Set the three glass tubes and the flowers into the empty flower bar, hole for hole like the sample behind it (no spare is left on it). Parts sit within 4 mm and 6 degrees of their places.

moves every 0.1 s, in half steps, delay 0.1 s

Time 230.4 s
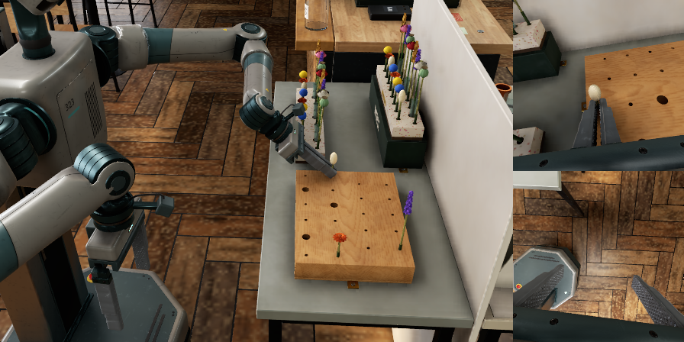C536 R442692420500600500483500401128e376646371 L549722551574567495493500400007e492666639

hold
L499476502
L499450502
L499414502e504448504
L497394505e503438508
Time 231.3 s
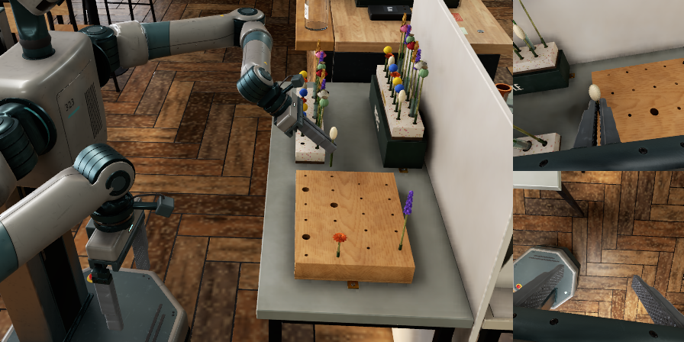C536 R442692420500600500483500401128e376646371 L547702554574567495492500400006e491656641

L436466634e422482627
L433480645e405494638
L437502650e389504639
L448522646e382510631
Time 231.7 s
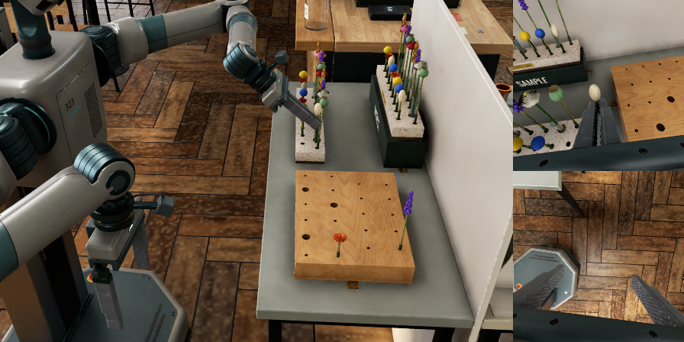C536 R442692420500600500483500401128e376646371 L538697574574567494492500400006e481652660

L467544626
L480560599
L491564563
L498558532
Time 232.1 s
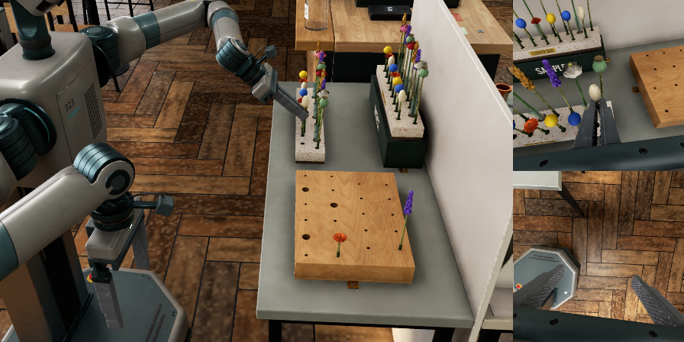C536 R442692420500600500483500401128e376647371 L533704594574567494492500400006e463654678

L498540513
hold
hold
hold
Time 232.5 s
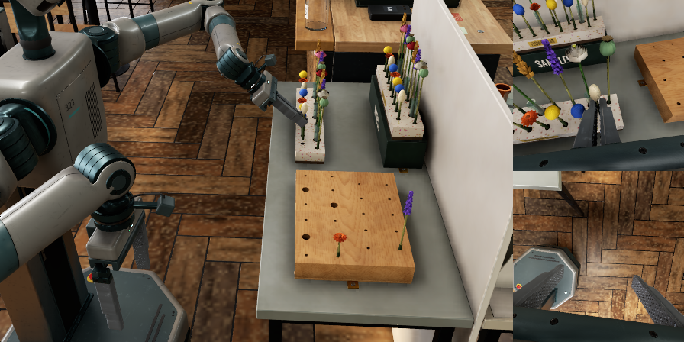C536 R442692420500600500483500401128e377647371 L533710596574567495493500400006e460658681

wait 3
L498498499
hold
hold
L499506497501500498500
L499516497
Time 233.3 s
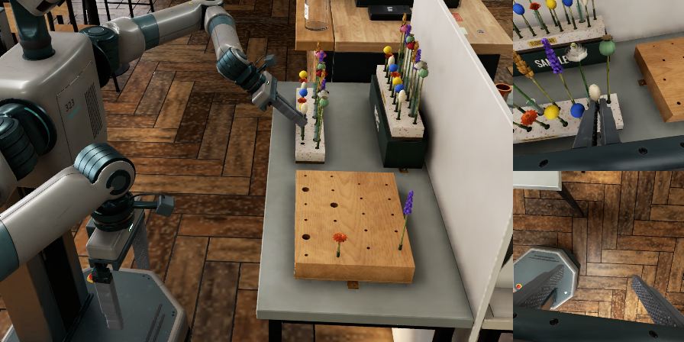C536 R442692420500600500483500401128e377647371 L533710596574567495493500400006e460658681

L499530497503500499500
L500538500
L497544501
L497544501
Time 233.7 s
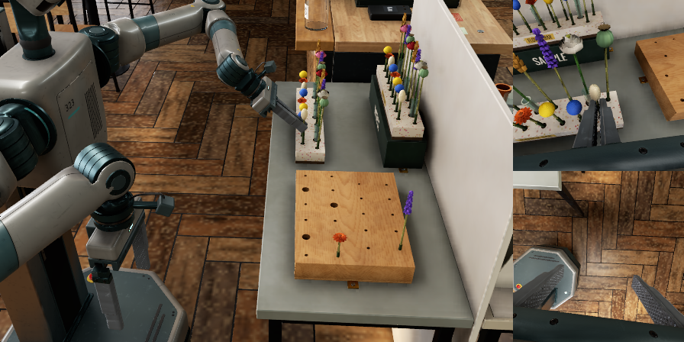C536 R442692420500600500483500401128e377647371 L533715596574567496493502400006e461660680

L497534501
L498522499e504506496
hold
L498504499500500500511
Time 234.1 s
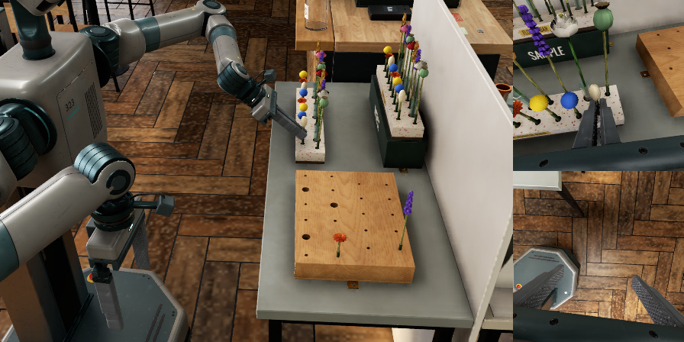C536 R442692420500600500483500401128e377647371 L533721596574567496493502400006e461663680

hold
hold
L499498502
hold
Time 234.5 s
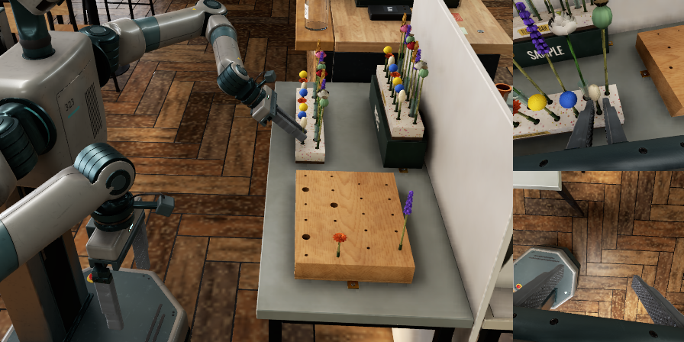C536 R442692420500600500483500401128e376646371 L533721596574567496493502400017e461663680

hold
hold
hold
hold
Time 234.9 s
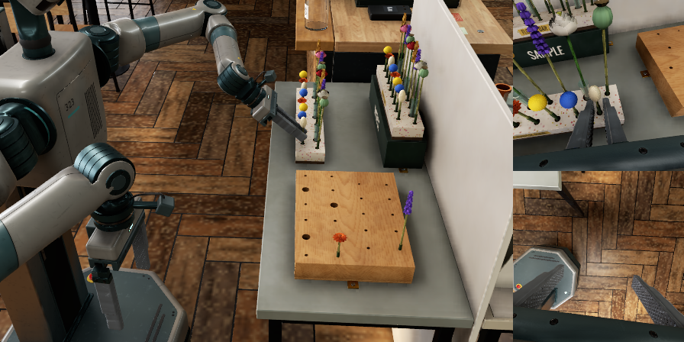C536 R442692420500600500483500401128e376646371 L533721596574567496493502400017e461663680

hold
L479490503
L460482505
L448476515
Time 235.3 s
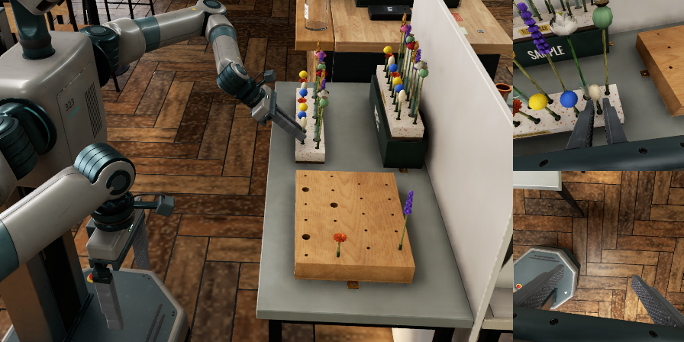C536 R442692420500600500483500401128e376646371 L532720596574567496493502400017e461663680

L450474529499500502500
L455468551500500509500
L459454569501500516500
L458428573500500522500
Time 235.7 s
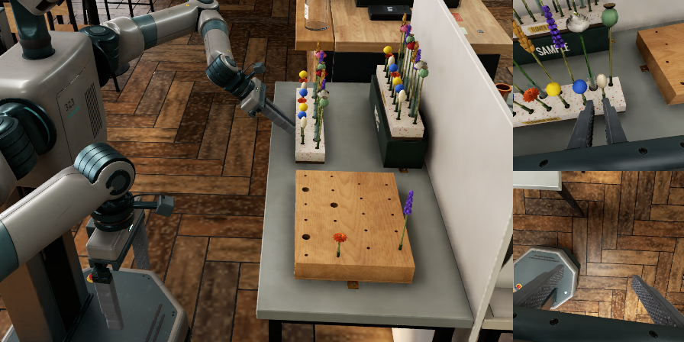C536 R442692420500600500483500401128e376646371 L524716601573568496493502400017e455661684

L451404567500500527500
L446392556501500530500
L442396550500500531540
L449416540500500527540
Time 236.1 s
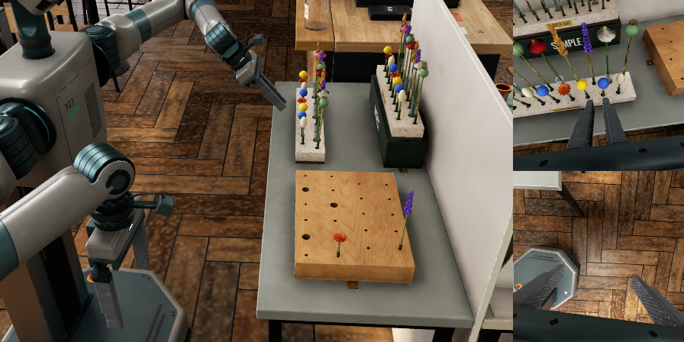C536 R442692420500600500483500401128e376646371 L517702611563578496493501400018e443653692

L458438531499500520540
L474464521501500512540
L486482511501500507540
L493494505501500503532
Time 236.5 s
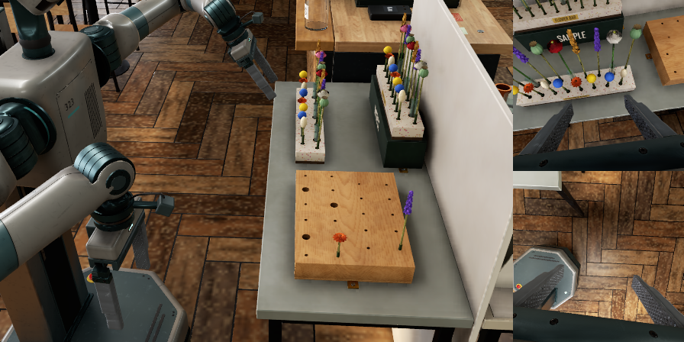C536 R442692420500600500483500401128e377646371 L511693616554584496492500400108e438649694

hold
hold
hold
hold
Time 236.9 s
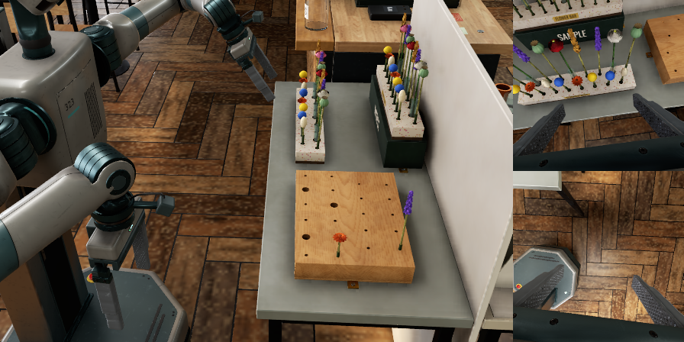C536 R442692420500600500483500401128e377646371 L510692617553585496493500400128e437648694

hold
hold
hold
hold
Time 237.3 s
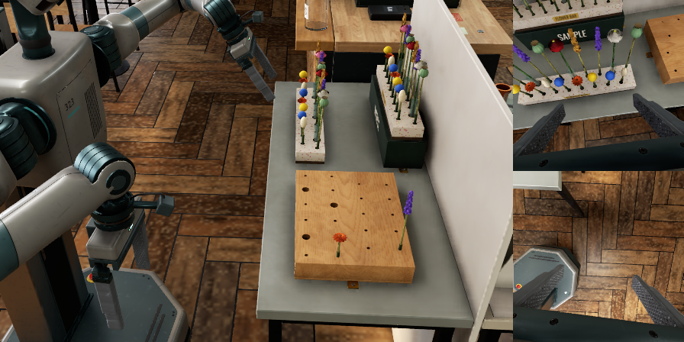C536 R442692420500600500483500401128e377646371 L510692617553585496493500400128e437648695

hold
hold
hold
hold
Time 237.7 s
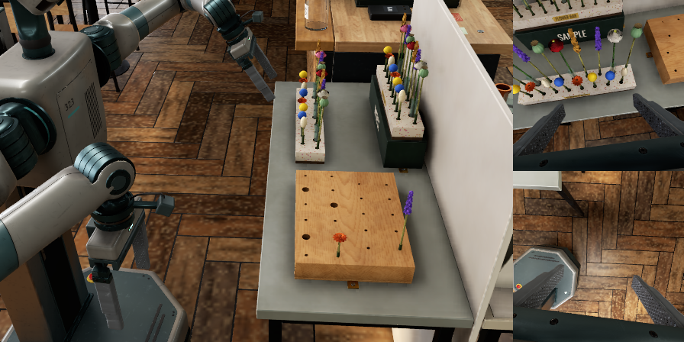C536 R442692420500600500483500401128e377646371 L510692617553585496493500400128e437648695

done
